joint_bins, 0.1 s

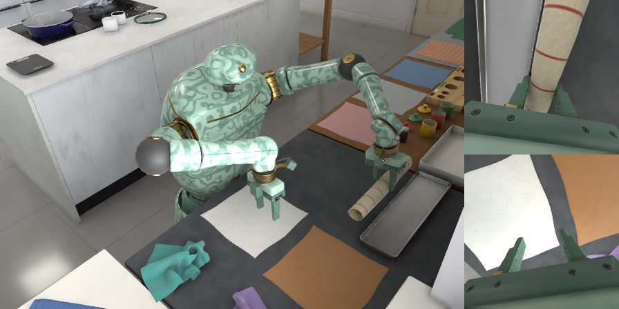R joints 150 41 -121 124 -96 85 -33, 475 -176 886, 9 -1 -100, 98 -17 9, 60. L joints 134 26 -123 79 -92 81 -67, 662 181 852, 14 0 -99, -99 -1 -14, 40. Torso joints 141. Base. Camera 1032 -834 1734, -58 55 -60, 72 69 -6

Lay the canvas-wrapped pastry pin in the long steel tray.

128 128 128 128 128 128 128 139 124 122 129 113 129 127 121 73 128 128 128 128
